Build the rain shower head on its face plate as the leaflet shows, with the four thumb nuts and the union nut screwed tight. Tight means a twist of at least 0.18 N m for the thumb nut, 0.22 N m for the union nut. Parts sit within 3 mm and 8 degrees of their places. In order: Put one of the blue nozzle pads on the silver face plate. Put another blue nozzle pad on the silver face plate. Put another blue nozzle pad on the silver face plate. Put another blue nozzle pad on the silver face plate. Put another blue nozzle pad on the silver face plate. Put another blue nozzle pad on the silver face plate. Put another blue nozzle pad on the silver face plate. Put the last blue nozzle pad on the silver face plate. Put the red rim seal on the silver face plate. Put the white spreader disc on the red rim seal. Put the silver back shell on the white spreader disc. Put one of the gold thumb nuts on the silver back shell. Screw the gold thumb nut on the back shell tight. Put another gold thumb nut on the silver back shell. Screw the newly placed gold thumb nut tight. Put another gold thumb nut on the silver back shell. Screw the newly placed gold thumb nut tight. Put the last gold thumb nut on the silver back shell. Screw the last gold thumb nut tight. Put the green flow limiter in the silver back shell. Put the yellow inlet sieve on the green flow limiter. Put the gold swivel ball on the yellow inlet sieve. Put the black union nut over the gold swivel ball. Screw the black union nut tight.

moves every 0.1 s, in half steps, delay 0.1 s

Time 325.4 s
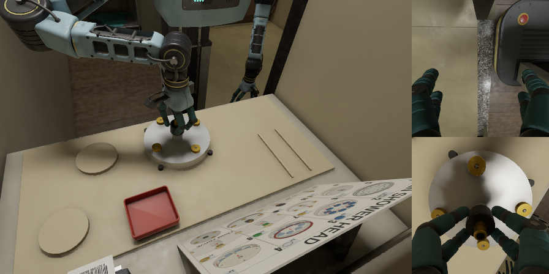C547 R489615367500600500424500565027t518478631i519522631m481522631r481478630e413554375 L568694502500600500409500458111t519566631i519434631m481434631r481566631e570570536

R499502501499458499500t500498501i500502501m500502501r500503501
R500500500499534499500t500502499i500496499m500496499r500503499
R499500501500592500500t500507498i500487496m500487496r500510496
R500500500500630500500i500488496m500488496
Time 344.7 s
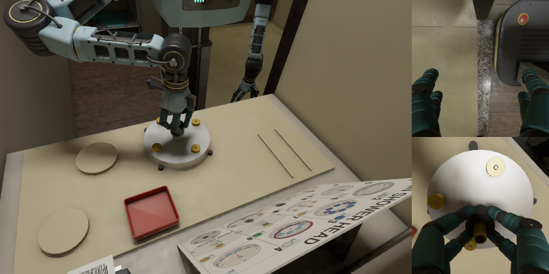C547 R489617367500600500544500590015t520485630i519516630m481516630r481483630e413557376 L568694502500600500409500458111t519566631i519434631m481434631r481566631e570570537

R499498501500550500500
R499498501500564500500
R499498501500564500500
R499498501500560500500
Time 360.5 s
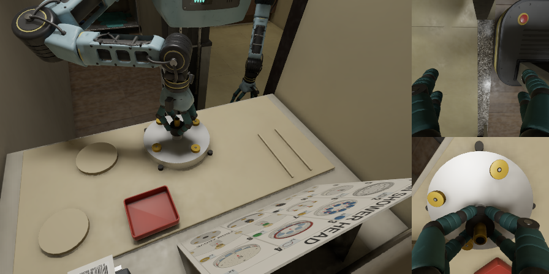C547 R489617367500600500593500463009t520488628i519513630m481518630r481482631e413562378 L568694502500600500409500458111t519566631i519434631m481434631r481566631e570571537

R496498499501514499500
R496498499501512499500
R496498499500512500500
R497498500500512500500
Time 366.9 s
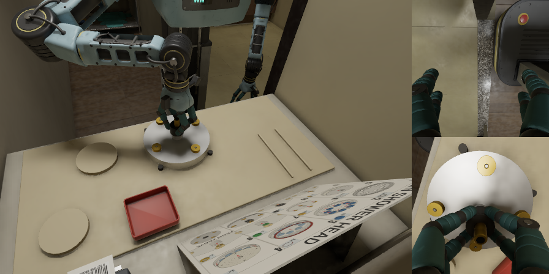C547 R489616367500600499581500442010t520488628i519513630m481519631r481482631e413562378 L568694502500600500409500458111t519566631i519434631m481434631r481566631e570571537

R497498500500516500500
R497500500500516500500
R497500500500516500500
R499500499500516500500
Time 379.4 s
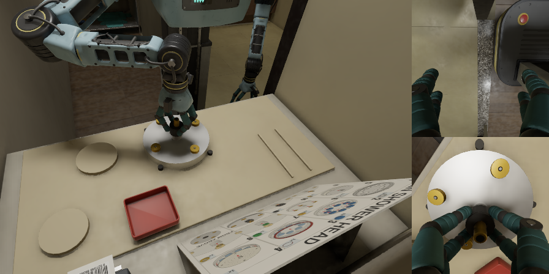C547 R488616367500600500593500464021t519481631i519518632m481519631r481481632e413562379 L568694502500600500409500458111t519566631i519434631m481434631r481566631e570571537

Rt500511496i500486494m500483494r500516494
Rt500511496i500484494m500483494r500516493
hold
R500498500500498500500
R500498500500488500500
R500498500500472500500
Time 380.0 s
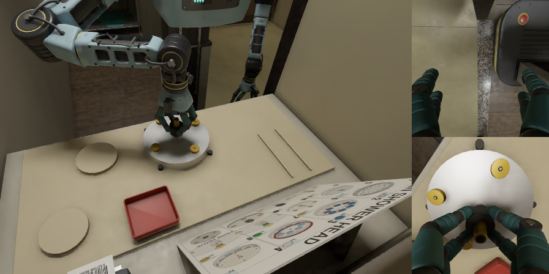C547 R488617367500600500593500464018t519483630i519518631m481517631r481483631e413563379 L568694502500600500409500458111t519566631i519434631m481434631r481566631e570571537

R500498500500456500500t499510497i500483493m500483493r500518493
R499498501500444500500t499511496i500481492m500482492r500520491
R499498501500432500500t499512495i500478490m500481491r500523490
R499498501500426500500t498512495m500481491r500521490
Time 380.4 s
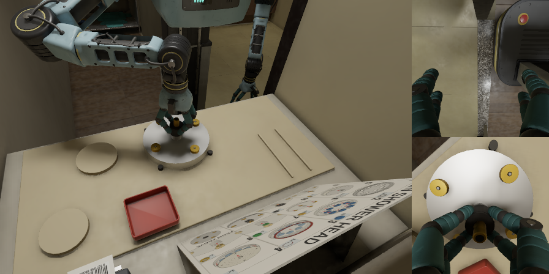C547 R488617366500600500599500489017t521484630i519518631m481514630r481484630e413562378 L568694502500600500409500458111t519566631i519434631m481434631r481566631e570571537

R497498503499426501500r500520491
R497498503499434501500i500478491
R497498503500446500500
R497498503500462500500
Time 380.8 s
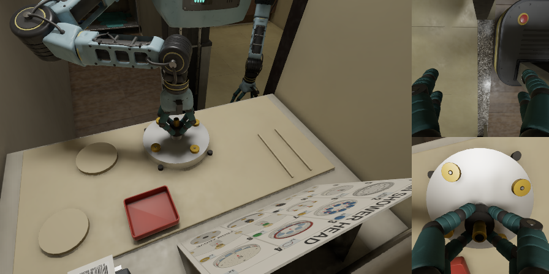C547 R488617366500600500596500527015t523487629i519518631m481512629r481485630e413561378 L568694502500600500409500458111t519566631i519434631m481434631r481566631e570571537

R497498503500476500500
Re498490496
hold
hold
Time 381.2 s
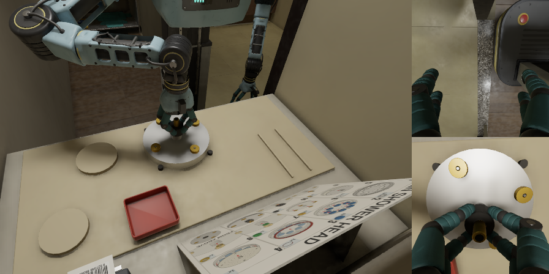C547 R489617366500600500592500539016t523486629i519518631m481512629r481485630e413561377 L568694502500600500409500458111t519566631i519434631m481434631r481566631e570571537

hold
R497498503500508500500
R497498503500520500500
R497498503500528500500
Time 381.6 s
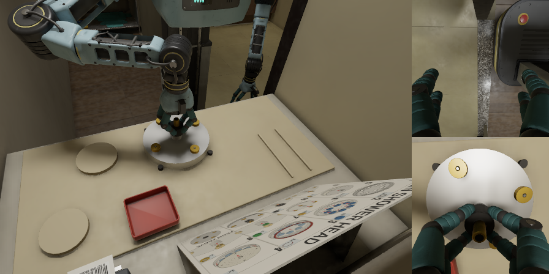C547 R489617366500600501593500537016t522485630i519518631m481513630r481485630e413560377 L568694502500600500409500458111t519566631i519434631m481434631r481566631e570571537

R496498502500530500500
R497498503500532500500
R497498503500532500500
R497498503499534499500
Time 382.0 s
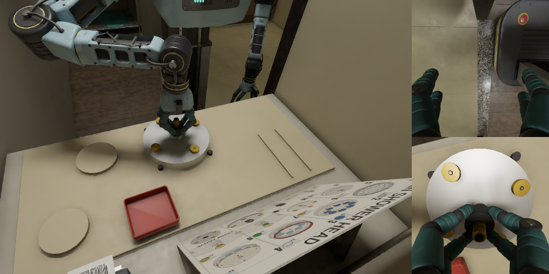C547 R488617366500600501598500521018t521483630i519518631m481513630r481487630e413560377 L568694502500600500409500458111t519566631i519434631m481434631r481566631e570571537

R496498504499532499500
R498498506499528501500m500484492r500515493
R498498506499522501500
R498498506500518500500
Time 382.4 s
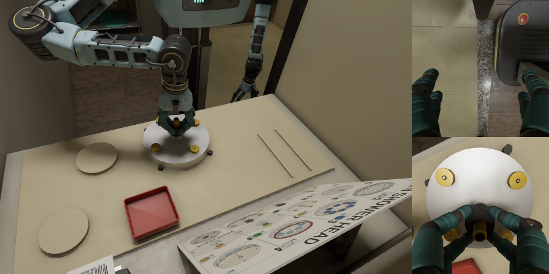C547 R488617366500600501600500506020t521482630i519518631m481512629r481489629e413561378 L568694502500600500409500458111t519566631i519434631m481434631r481566631e570571537

R498498506499514499500
R498498506500514500500
R498498506500514500500
R498498506500520500500
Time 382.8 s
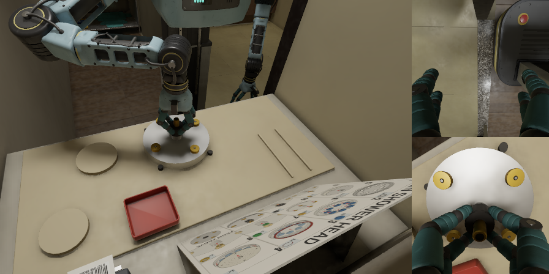C547 R488617366500600501600500499020t521482630i519518631m481512629r481489629e413561378 L568694502500600500409500458111t519566631i519434631m481434631r481566631e570571537

R498498506497526500500
R499498507497522500500
hold
R499498507500508500500
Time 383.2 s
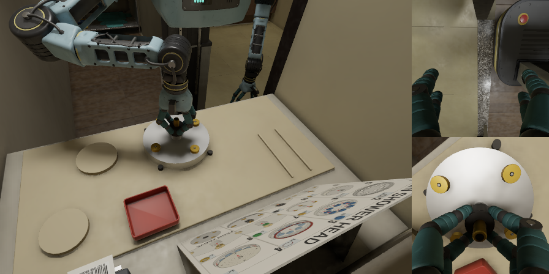C547 R488617366500600500599500488020t521482630i519518631m481512629r481489629e413561378 L568694502500600500409500458111t519566631i519434631m481434631r481566631e570571537

hold
hold
R499498507500510500500i500478490m500485493r500513493
R499498507500516500500
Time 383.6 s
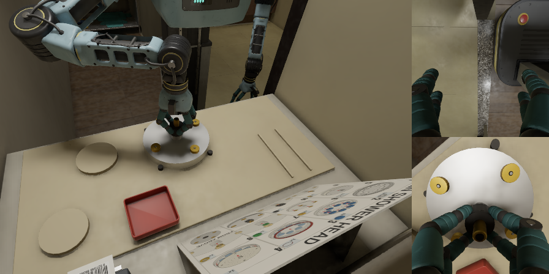C547 R488617366500600501599500487020t521482630i519518631m481512629r481489629e413561378 L568694502500600500409500458111t519566631i519434631m481434631r481566631e570571537

R499498507500520500500
R499498507499522501500
R499498507499522501500
R500498506499522501500
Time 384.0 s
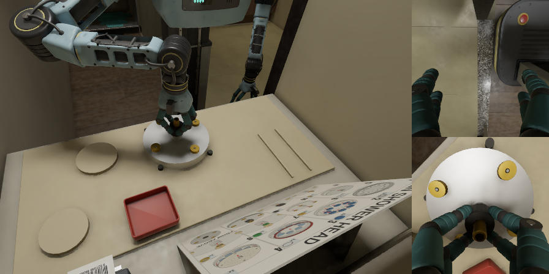C547 R488617366500600501597500477020t521482630i519518631m481512629r481489629e413562378 L568694502500600500409500458111t519566631i519434631m481434631r481566631e570570537

hold
R500498503500496500500
hold
hold
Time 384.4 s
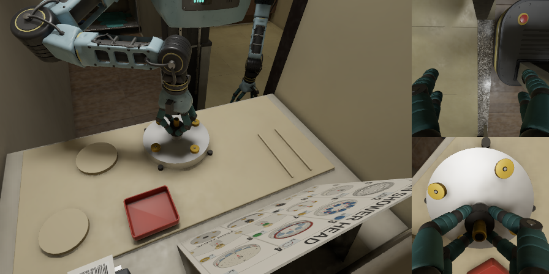C547 R488617366500600501597501475020t521482630i519518631m481512629r481489629e413562378 L567694502500600500409500458111t519566631i519434631m481434631r481566631e570570537

Ri499478490m499486494r499513494
hold
R499498504497504500500
R499498507497510500500
R499496510497516500500
R499496510497520500500
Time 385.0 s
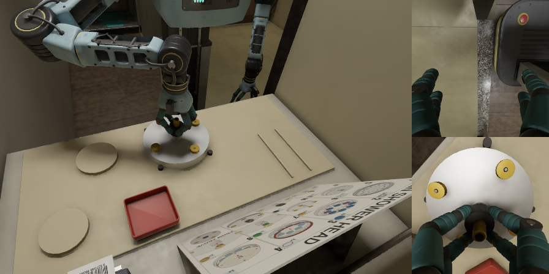C547 R488617366500600501597500474020t521482630i519518631m481512629r481489629e413562378 L568694502500600500409500458111t519566631i519434631m481434631r481566631e570571537

R499496510497520500500
R499496510499522499500
R499496510500522500500t498515494i499477489m499485493r499511494
R500498506500494500500i499477489m499485493r499511494
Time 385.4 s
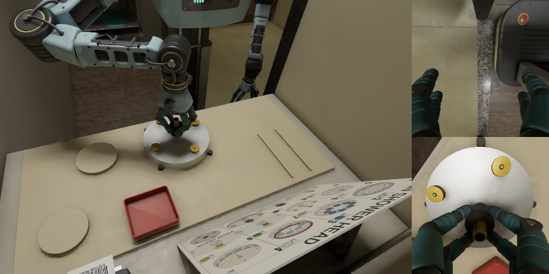C547 R488617366500600499594500465021t521482630i519518631m481512629r481490629e413562378 L567693502500600500409500458111t519566631i519434631m481434631r481566631e570570537

Ri499477490m499485494r499510495
Ri499477490m499486494r499510495
Ri499477490m499486494r499511495
Ri499477490m499486494r499511495
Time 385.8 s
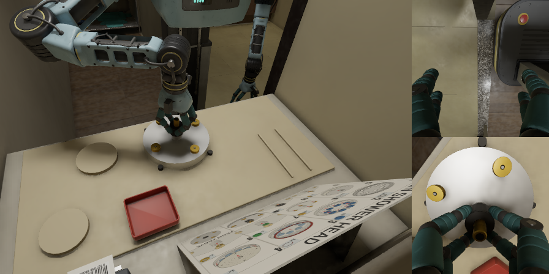C547 R488617366500600500595500468021t521482630i519519631m481512629r481490629e412562378 L567694502500600500409500458111t519566631i519434631m481434631r481566631e570570537

R500498503500500500500i499477490m499486494r499511495
Ri499477490m499486494r499511495
Ri499477490m499487494r499511495
Ri499477490m499487494r499511495
R500498503500500500500i499477490m499487494r499511495
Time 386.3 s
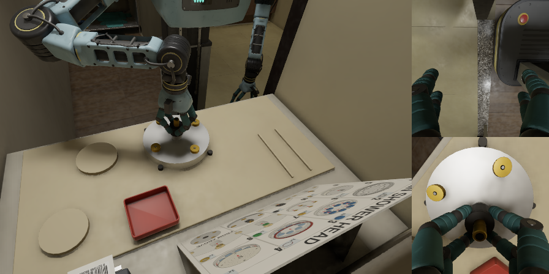C547 R488617366500600500595500469021t521482630i519519631m481511629r481489629e413562378 L568694502500600500409500458111t519566631i519434631m481434631r481566631e570571537

Ri499477490m499487494r499511495
Ri499477490m499487494r499511495
Ri499477490m499487494r499511495
Rt499511496i499483493m499491496r499508496
R499498504499502501500t500503499i500495498m500497499r500502499
R500498506499504501500t500499500i500501500m500501500r500499500
R499498501t499497500i500503500m500503500r500496500
R497498497t499495500i500505500m500507500r500493500
R495496490t499483501i500515500m500522501r500476501
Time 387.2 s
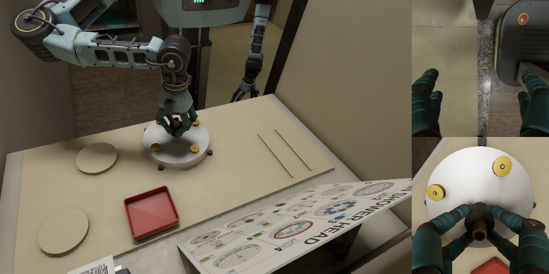C547 R488617366500600500595500468027t521478630i519522631m481514630r481487629e413562378 L568694502500600500409500458111t519566631i519434631m481434631r481566631e570571537

R494496486t498489501i500509500m500514501r500481501
R493498483t498492501i500508500m500513501r500484501
R495500488t498500500i500502500m500505500r500495500
hold
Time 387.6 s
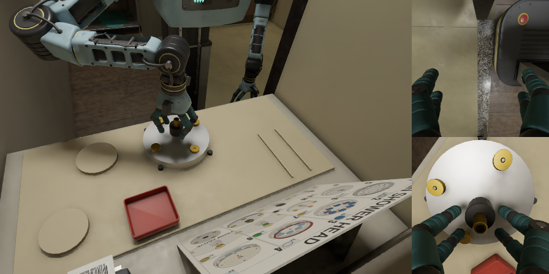C547 R487616363500600500595500468051t519466631i519533631m481531631r481467631e412561378 L568694502500600500409500458111t519566631i519434631m481434631r481566631e570571537

Rm500502500
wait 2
R499500499t500501500i500498500m500498500r500502500
R497502497t500506499i500490498m500490499r500509499
Rt500511500i500489500m500490500r500510500
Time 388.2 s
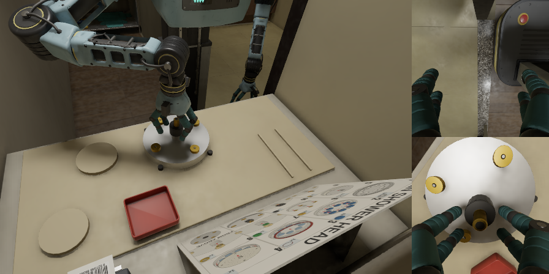C547 R487616363500600500595500468048t519468631i519532631m481532631r481468631e412561378 L568694502500600500409500458111t519566631i519434631m481434631r481566631e570571537

Rt500509499i500487498m500488498r500512498
Rt500518494i500473490m500474490r500526490
Rt500527488i500458478m500463480r500538480
Ri500459478r500530483
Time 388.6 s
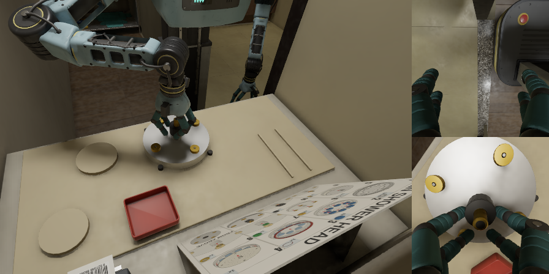C547 R486617362500600500595500468034t518475630i519525631m481510626r481489626e412561378 L568694502500600500409500458111t519566631i519434631m481434631r481566631e570571537

R500498500t500527489i500459479m500483491r500517491
R500498500500506500500t500524491i500463483m500487494r500513494
R499498501500512500500t500521493i500466486m500490496r500510496
R497498500500518500500t500519494i500470488m500493497r500507497
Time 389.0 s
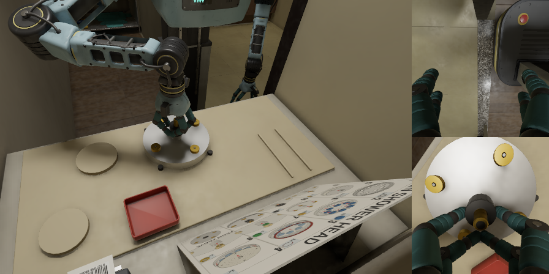C547 R486617362500600500594500466033t518476630i519525631m481505625r481495624e412561378 L568694502500600500409500458111t519566631i519434631m481434631r481566631e570571537

R497498500500518500500t501517495i500472490m500495498r500505498
R497498500500518500500t501515496i500475491m500497499r500503499
R497498500500520500500i500476493m500498500r500501500
R497500503500520500500t501514497i500478493m500499500r500500501
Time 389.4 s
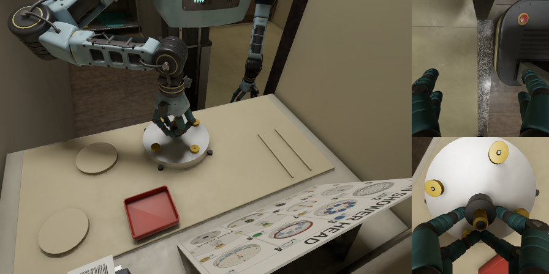C547 R486616362500600500591500458035t518475630i519526631m481506626r481494625e412561379 L568694502500600500409500458111t519566631i519434631m481434631r481566631e570571537

R499500504500518500500t501513497i500479494m500501500r500499500
R499500504500512500500t501512497i499481494m500501500r500499500
Rt501511497i499483495m500503501r500497501
R502500504t501510498i499484496
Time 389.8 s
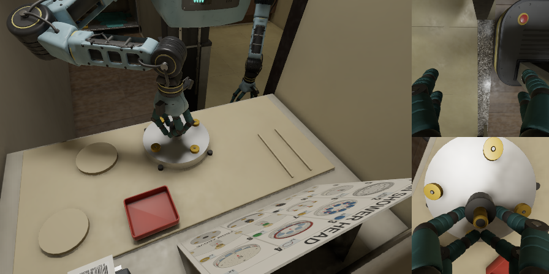C547 R485616362500600500586500449034t518475631i519525631m481508626r481492626e411561379 L567694502500600500409500458111t519566631i519434631m481434631r481566631e570571537

Ri499484496m500503501r500497501
Ri499483495m500501500r500499500
Rt500511497i499483495
Rt500507499i500490498
R503500505t500501500i500498500
Rt500498500i500502500m500502500r500498500
R503500505t500496500i500504500m500504501r500496501
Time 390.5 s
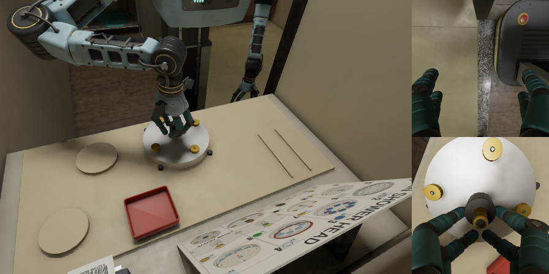C547 R486616362500600500586500449037t518473631i519526631m481510627r481490627e411561379 L567694502500600500409500458111t519566631i519434631m481434631r481566631e570571537

Rt500496500i500505500m500505501r500495501
Ri500503500
Rt501501500i500499500m500511502r500489502
Ri500499500m500512503r500488503
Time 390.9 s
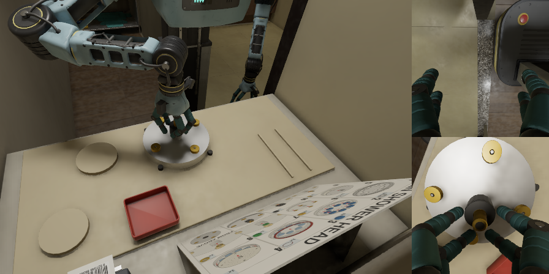C547 R486616363500600500586500449045t518469631i519530631m481515628r481485628e411561379 L568694502500600500409500458111t519566631i519434631m481434631r481566631e570571537

Rm500511503r500489503
Rm500507502r500493502
Rm500504501r500496501
R497500500m500503500
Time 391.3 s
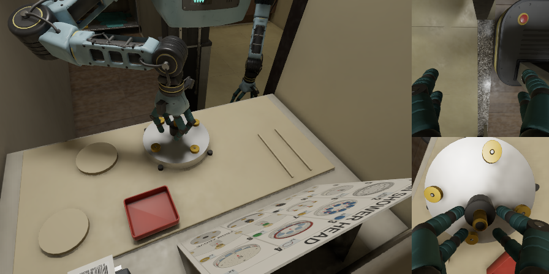C547 R486616363500600500586500449042t519471631i519530631m481527631r481473631e411561379 L568694502500600500409500458111t519566631i519434631m481434631r481566631e570571537

Rt500505500i500495500m500495500r500505500
R499500499m500495500r500505500
Rt500505500i500494500r500505500
Rt500500499i500500499m500495500r500505500
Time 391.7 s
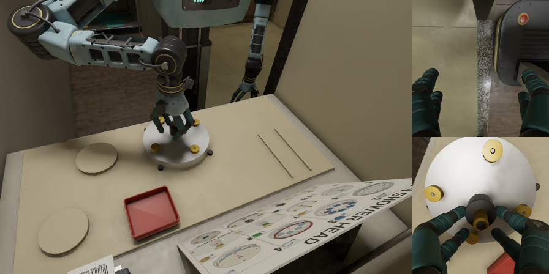C547 R486616363500600500586500449037t519474631i519527632m481524631r481476631e411561379 L568694502500600500409500458111t519566631i519434631m481434631r481566631e570571537

Rm500495500r500505500
Rm500495500r500505500
Rm500495500r500505500
Rt500499500m500495500r500505500
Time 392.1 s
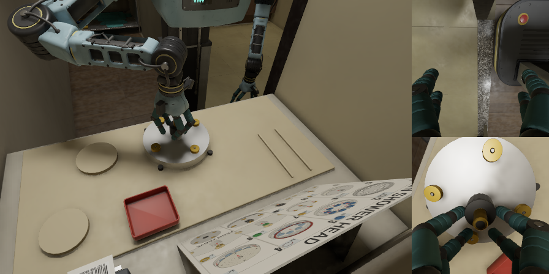C547 R486617363500600500586500449039t519473631i519528631m481519631r481482631e411561379 L568694502500600500409500458111t519566631i519434631m481434631r481566631e570571537

R499498501500502500500m500495500r500505500
R499498501500508500500m500495500r500505500
R497500503500514500500m500495500r500505500
R497500503500516500500m500495500r500505500
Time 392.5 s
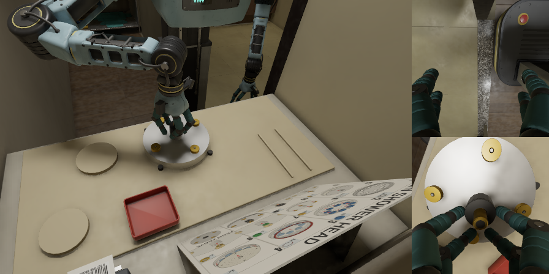C547 R486616363500600500585500447040t519472631i519528631m481513631r481487631e411561379 L568694502500600500409500458111t519566631i519434631m481434631r481566631e570571537

R497500503500516500500m500495500r500505500
R497498503500518500500i500501500m500495500r500505500
R499498501500518500500m500495500r500505500
R499498501500518500500t500509498i500487497m500488494r500512494
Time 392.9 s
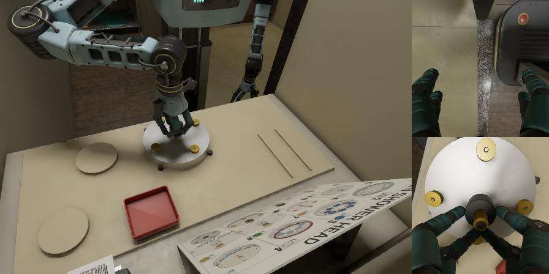C547 R485616363500600500578500438040t519472631i519528631m481507631r481493631e411561379 L568694502500600500409500458111t519566631i519434631m481434631r481566631e570571537

R499500501500514500500t500521493i500468488m500473482r500527482
R499500501500510500500t500530487i500456477m500462468r500538467
Rt500530487i500457476m500462468r500538467
Rm500462468
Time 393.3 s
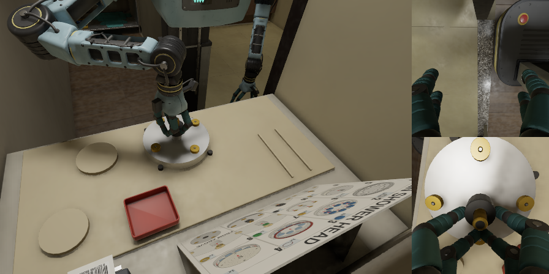C547 R485616363500600500573500432033t519475630i519524630m481505630r481496630e411562380 L568694502500600500409500458111t519566631i519434631m481434631r481566631e570571537

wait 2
R499500501500506500500
R499500501500510500500
R497500503500514500500
R497500503500516500500
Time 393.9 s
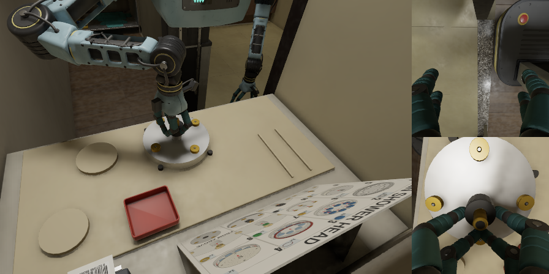C547 R485616363500600500572500430033t518476630i519524630m481505630r481496630e410562380 L568694502500600500409500458111t519566631i519434631m481434631r481566631e570571537

R497500503500518500500
R497500503500518500500
hold
hold
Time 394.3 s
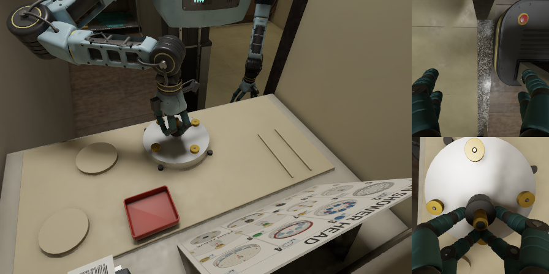C547 R485616364500600500566500425033t518476630i519525630m481505630r481496630e410562380 L568694502500600500409500458111t519566631i519434631m481434631r481566631e570571537

hold
R499500501500500500500
hold
Ri499457475
